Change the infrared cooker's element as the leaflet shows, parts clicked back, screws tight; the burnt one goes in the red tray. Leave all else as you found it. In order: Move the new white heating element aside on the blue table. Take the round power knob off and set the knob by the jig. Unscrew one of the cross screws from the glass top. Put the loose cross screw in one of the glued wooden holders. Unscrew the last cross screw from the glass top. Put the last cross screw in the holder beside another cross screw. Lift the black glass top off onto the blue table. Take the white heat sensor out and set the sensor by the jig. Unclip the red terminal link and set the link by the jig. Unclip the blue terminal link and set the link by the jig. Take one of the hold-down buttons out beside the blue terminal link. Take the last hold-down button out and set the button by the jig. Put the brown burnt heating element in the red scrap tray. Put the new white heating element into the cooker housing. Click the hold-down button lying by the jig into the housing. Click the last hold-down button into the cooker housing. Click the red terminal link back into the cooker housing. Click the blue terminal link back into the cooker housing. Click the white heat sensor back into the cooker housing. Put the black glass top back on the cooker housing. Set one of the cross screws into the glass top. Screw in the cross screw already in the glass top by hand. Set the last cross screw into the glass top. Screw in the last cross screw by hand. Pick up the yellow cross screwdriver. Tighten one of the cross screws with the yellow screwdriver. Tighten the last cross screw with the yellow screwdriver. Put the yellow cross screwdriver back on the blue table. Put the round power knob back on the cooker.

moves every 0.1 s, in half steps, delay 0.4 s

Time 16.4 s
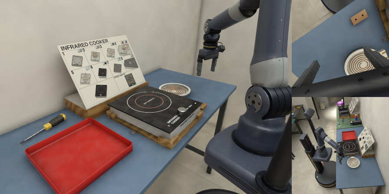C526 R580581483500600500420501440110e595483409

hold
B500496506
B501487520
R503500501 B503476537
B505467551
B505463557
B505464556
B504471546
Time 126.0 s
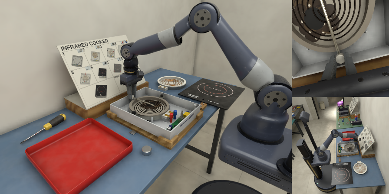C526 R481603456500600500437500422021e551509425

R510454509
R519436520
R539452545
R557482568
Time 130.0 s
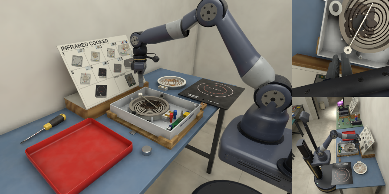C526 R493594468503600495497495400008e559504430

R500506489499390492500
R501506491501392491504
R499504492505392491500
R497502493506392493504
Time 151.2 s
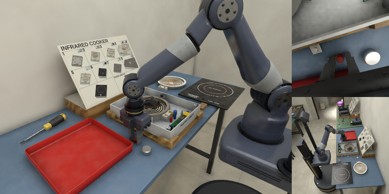C526 R489617389500600500577500437030e552502393

hold
R500496500
hold
R502498499
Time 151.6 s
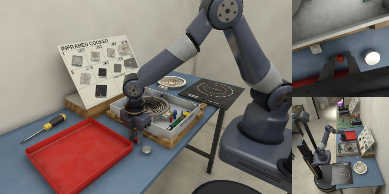C526 R489617389500600500577500437030e552502393

hold
hold
R503456501
R503414501
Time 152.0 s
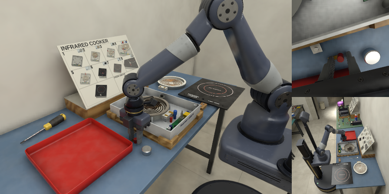C526 R488617388500600500577500437030e552502393

R505400502
R512412508
R528434521
R547458537
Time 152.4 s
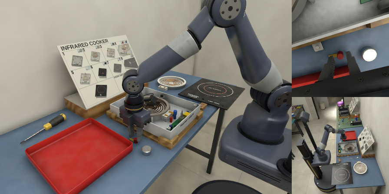C526 R488611388500600500577500437030e554501393

R563480550
R575494558
R578498561
R580498561
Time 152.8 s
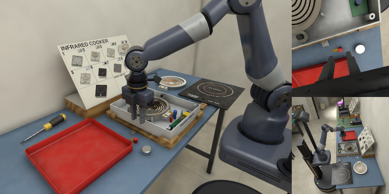C526 R493594392500600500577500437030e564493394

R580500561
R581500563
R578500561
R572508557
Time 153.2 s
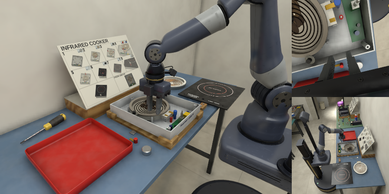C526 R509592404500600500577500437030e577486399

R550536538
R525560520
R509556507
R505536502
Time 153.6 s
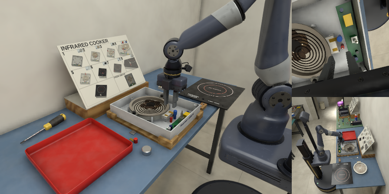C526 R526593417500600500577500437030e589482402

R502514499
hold
hold
R501500502500500500470
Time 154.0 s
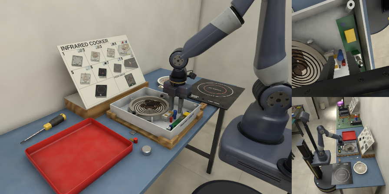C526 R531604421500600500577500437030e587483405

hold
hold
hold
R502498499
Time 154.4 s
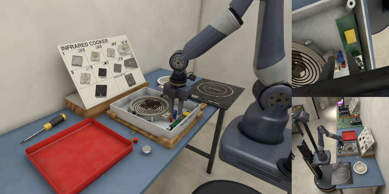C526 R531605421500600500577500437029e585483405

R502494499
R500490500
R500490500
hold
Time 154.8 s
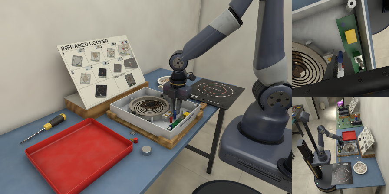C526 R531605421500600500577500437015e585483405

hold
hold
R503494501
R503484501
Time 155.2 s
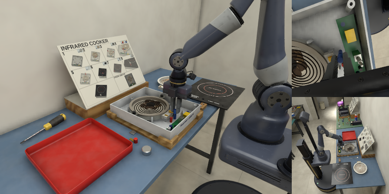C526 R531604421500600500577500437015e586483405

R506456509
R511434523
R527450552
R540480579
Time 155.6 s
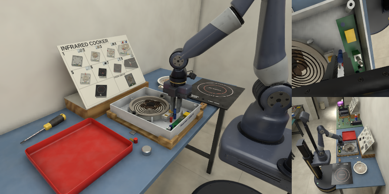C526 R531603421500600500577500437015e586483405

R548498593
R549502597
R548504595
R544510590
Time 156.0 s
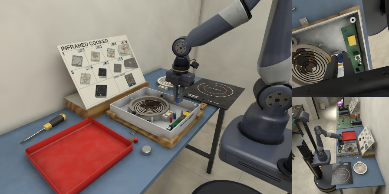C526 R535592429500600500577500437015e595480404

R534532568
R522558545
R513586523
R505594507
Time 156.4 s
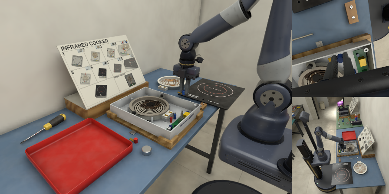C526 R546593449500600499577500437015e597481409

R500574500
R501544497
R502522499
R502512499501500502515
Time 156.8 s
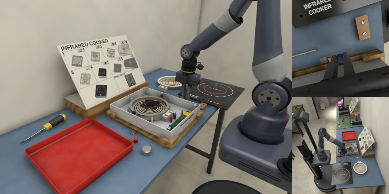C526 R550607458501600500577499437015e591484418

hold
hold
hold
hold
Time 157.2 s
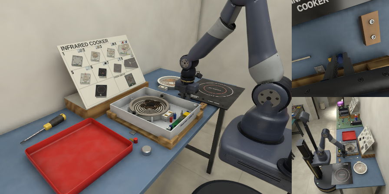C526 R550617457500600500578500437015e584488425

hold
R500452500
R498406501
R494394500
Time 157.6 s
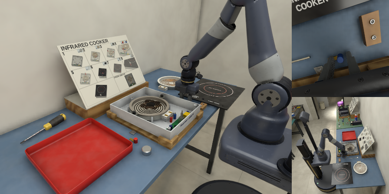C526 R550617457500600500578500437030e584488425

R481412501
R451440502
R422468505497498499497
R402488507
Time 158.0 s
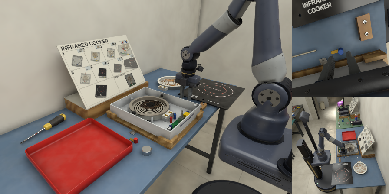C526 R549604457500600501577501437030e590484419

R397500506500500500497
R415524504
R439544503
R468546502
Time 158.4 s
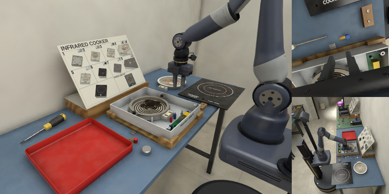C526 R537593458500600500578500437027e591483415

R492538501
R502524499
R502512499
hold
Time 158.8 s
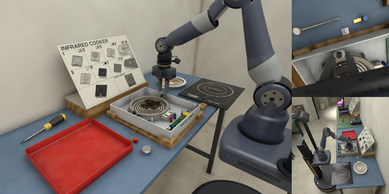C526 R520599459501600500578500437026e577489421

R503500501
R503500501500500500474
hold
R502498499
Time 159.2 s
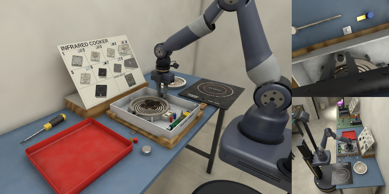C526 R519604459500600500578500437026e574491423

hold
hold
R502494499
R502488499
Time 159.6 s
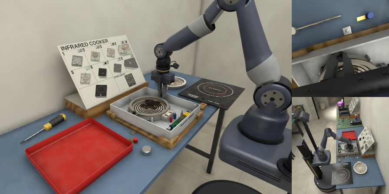C526 R519604459500600500578500437014e574492423

hold
hold
hold
hold
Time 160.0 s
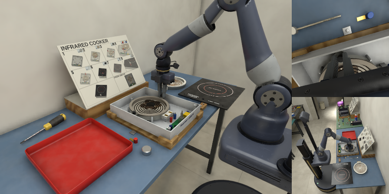C526 R519603459500600500578500437014e574491423

R501494502
R503484501
R512458502
R524440507
